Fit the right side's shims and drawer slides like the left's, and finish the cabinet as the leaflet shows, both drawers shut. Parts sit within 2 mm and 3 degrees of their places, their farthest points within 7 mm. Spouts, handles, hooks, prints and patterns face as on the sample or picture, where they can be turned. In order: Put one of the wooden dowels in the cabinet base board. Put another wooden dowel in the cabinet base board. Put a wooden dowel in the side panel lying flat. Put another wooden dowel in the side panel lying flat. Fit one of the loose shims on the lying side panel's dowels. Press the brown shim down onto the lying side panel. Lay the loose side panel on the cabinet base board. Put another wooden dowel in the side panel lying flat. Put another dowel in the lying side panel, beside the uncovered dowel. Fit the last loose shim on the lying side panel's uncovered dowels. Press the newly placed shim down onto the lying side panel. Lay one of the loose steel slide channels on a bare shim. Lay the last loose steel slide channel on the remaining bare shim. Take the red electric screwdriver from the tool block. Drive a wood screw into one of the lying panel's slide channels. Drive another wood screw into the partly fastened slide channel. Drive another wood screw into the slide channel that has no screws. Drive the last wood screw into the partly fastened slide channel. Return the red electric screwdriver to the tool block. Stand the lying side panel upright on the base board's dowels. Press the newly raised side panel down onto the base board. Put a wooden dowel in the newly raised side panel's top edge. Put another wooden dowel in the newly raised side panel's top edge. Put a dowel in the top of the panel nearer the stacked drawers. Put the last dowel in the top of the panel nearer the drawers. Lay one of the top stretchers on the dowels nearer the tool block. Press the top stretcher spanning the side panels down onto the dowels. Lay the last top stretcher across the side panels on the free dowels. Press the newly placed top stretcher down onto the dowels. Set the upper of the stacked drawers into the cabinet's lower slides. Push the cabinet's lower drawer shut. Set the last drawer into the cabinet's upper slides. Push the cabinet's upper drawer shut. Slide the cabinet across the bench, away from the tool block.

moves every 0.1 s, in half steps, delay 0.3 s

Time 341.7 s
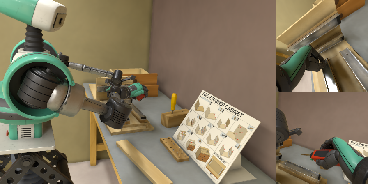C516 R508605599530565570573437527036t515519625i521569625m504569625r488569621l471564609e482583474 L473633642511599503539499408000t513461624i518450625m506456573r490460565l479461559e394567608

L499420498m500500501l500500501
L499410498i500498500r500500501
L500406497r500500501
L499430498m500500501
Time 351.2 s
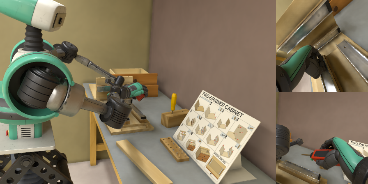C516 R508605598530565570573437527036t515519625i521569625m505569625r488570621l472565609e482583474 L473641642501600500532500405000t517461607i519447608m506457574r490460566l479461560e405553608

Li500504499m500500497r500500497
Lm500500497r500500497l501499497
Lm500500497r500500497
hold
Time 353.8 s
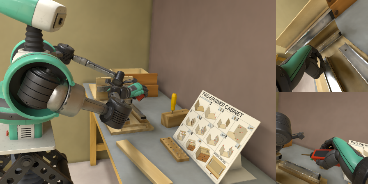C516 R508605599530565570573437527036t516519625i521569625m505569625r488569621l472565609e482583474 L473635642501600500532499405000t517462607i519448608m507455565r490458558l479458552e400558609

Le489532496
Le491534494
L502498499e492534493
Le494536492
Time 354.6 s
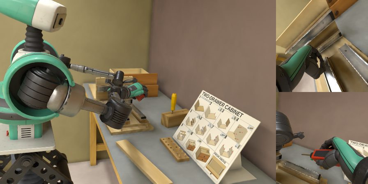C516 R508605599530565570573437527036t516519625i521569625m505569625r488569621l472565609e482583474 L473635642501600500532499405000t517462607i519448608m507455565r490458558l479458552e396572606

Le500544483
Le499548478
L500498500503500500500e501550474
Le503540478
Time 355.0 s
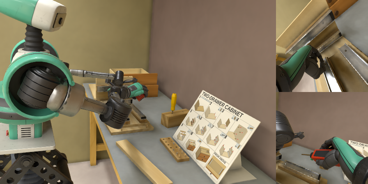C516 R508605599530565570573437527036t516519625i521569625m505569625r488569621l472565609e482583474 L473635642501600500532499405000t517462607i519448608m507455565r490458558l479458552e396581603

hold
hold
hold
R500480500494494499500 L499482498500502497500
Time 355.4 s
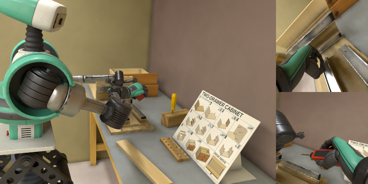C516 R508605599530565570573437527036t516519625i521569625m505569625r488569621l472565609e482583474 L473635642501600500531500405000t517462607i519448608m507455565r490458558l479458552e396589599

R502462499489486498500 L499466498501506494500
R502442499482478499500 L501456492503512488500
R500434500478472497500e538432487 L506458478506518481500
R500424500476470495500t502545482m500488496l499499500e537418490 L512468459505524476500
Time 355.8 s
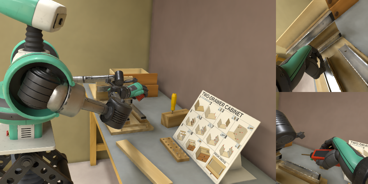C516 R508603599529566569572437530036t516519625i521569625m505569625r488569621l472565609e484581473 L473633642502600500531500405000t517462607i519448608m507455565r490458558l479458552e395588600

R500424500476470495500e531412494 L518480444505526474500
R500428500475472496500e522412496 L524492435502526473500
R502430499475472494500i500476492l501501500e514408499 L527496432502526473500
R501436494477470492500e509410498 L527500430500526473500
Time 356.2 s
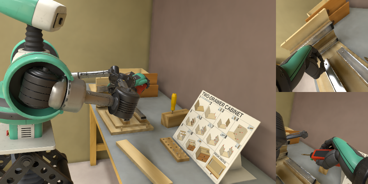C516 R508588599516578561561444556036t515519625i521569625m505569625r488569621l471564609e491566471 L476625635518598503515500401000t517462607i519448608m507455565r490458558l479458552e385584602

R502442486478470491500 L529502428500526473500
R502450476477472490500l500498500 L529500428497526472500
R506458468477472490500 L527500430497526472500
R505470459479472488500 L527500430495526474500
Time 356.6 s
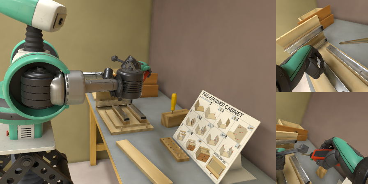C516 R508577598509586551547451574036t515519625i522569625m505570625r488570622l472565609e493548470 L481625623535594500499500400000t517462607i519448608m507455565r490458558l479458552e378584601

R506478451480472487500l501500500 L529500431495526474500
R504488442481470484500 L530502430492526473500
R505492436481470484500 L530502430492526473500
R505496434481470484500 L530502433491524474500
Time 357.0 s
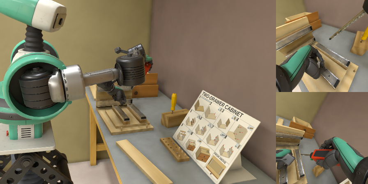C516 R509569589507593537525463589036t515519625i522569625m505570625r488570622l472565609e495541465 L489625606553584489478501402000t517462607i519448608m507455565r490458558l479458552e373585600

R505496434482470483500 L530500433491524474500
R504498432483470480500e513492458 L530502433489526476500
R504500432483472480500 L530502433488526474500
R506500431486472481500 L530502433486526475500
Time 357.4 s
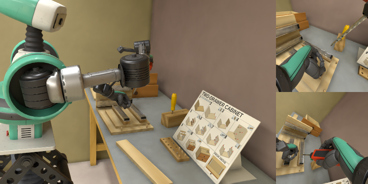C516 R509568575511596526501473596036t515519625i522569625m505570625r488570622l472565609e498541457 L496625592564572474462501408000t517462607i519448608m507455565r490458558l479458552e371589597

R504500432486470481500 L530502433485526476500
R504500432486470478500 L533502433485526476500
R504504435486472478500 L533502433484526479500
R504512442489472478500 L531502434483526480500
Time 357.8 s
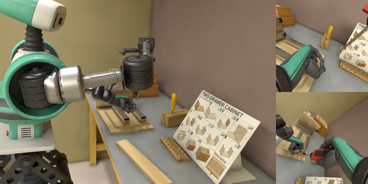C516 R510568563519596520481483597036t515519625i523569625m505570625r488570622l472565609e501540447 L502625579568559458447501415000t517462607i519448608m507455565r490458558l479458552e372595593

R501520452492472479500 L532504436483524480500
R500534470493474480500e503510478 L531508437480524480500
R498544487494480485500e502510489 L530510440478526481500
R498546497496488491500 L526518451480526483500
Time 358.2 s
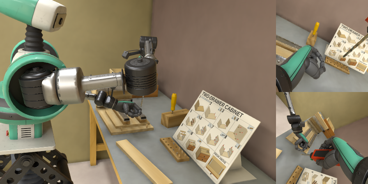C516 R511570550530594517460496591036t515519625i523569625m505570625r488570622l472565609e502542439 L509625564567543439432501426000t517462607i519448608m507455565r490458558l479458552e377600590

R497538500 L523526463482524486500
R497522500499498498500t504545482l500499500 L512536479484518489500
R499506498 L504534495487514492500
L498522501
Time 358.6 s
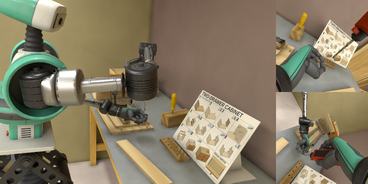C516 R512580548536592518449504586036t515519625i523569625m505570625r488570622l472565609e502544438 L515628551557523421419501441000t517462607i519448608m507455565r490458558l479458552e387600591

hold
hold
hold
R499506498 L500500500
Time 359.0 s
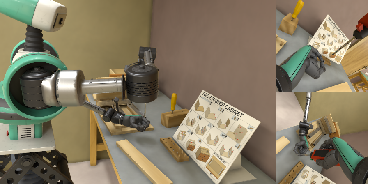C516 R512581548536591518448504585036t516519625i523569625m505570625r488570622l472565609e503545438 L516632550553516417416501446000t517462607i519448608m507455565r490458558l479458552e392599592

R499514498
R499518498
R500516500l501500499
R500516500503500500500
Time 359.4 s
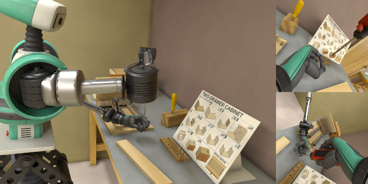C516 R512583547536591518448504585036t516519625i523569625m505570625r488570622l472565609e503546437 L516633550553517417416501446000t517462607i519448608m507455565r490458558l479458552e392599592

R500516500
R499514498l501498500
R497512500
R497506500
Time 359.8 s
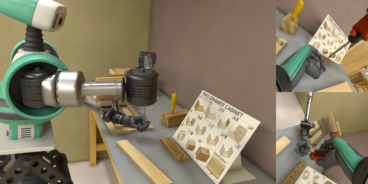C516 R512587547536591519448503586036t516519625i523569625m505570625r488570622l472565609e503548437 L516633550553517417416501446000t517462607i519448608m507455565r490458558l479458552e392599592

hold
hold
hold
hold
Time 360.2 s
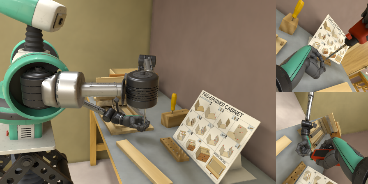C516 R512589547536591519448503585036t516519625i523569625m505570625r488570622l473564609e503549437 L516633550553517417416501446000t517462607i519448608m507455565r490458558l479458552e392599592

R502500499
R502504499
R502504499
R499502498
R499500498
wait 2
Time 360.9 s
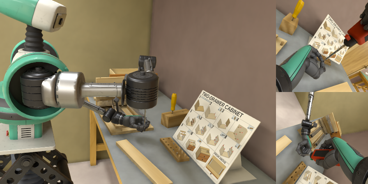C516 R512590547536591519448503585036t516519625i523569625m505570625r488570622l473564609e503549437 L516633550553517417416501446000t517462607i519448608m507455565r490458558l479458552e392599592

R500500500
hold
R497502500
hold
R499500498
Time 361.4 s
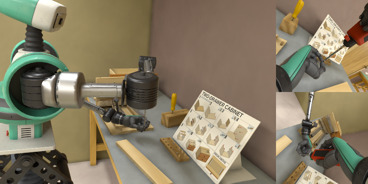C516 R512590547536591519448503586036t516519625i523569625m505570625r488570622l473564609e503550437 L516633550553517417416501446000t517462607i519448608m507455565r490458558l479458552e392599592

hold
hold
hold
hold
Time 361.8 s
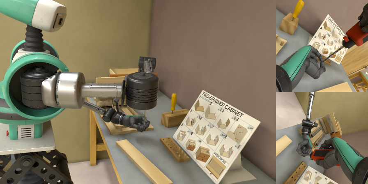C516 R512591547536591519448503585036t516519625i523569625m505570625r488570622l472564609e503550437 L516633550553517417416501446000t517462607i519448608m507455565r490458558l479458552e392599592

R500500500
hold
R497500500
R497500500
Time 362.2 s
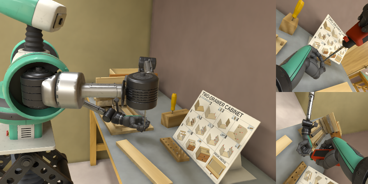C516 R512591547536591519448503585036t516519625i523569625m505570625r488570622l472564609e503550437 L516633550553517417416501446000t517462607i519448608m507455565r490458558l479458552e392599592

hold
hold
hold
R500500500
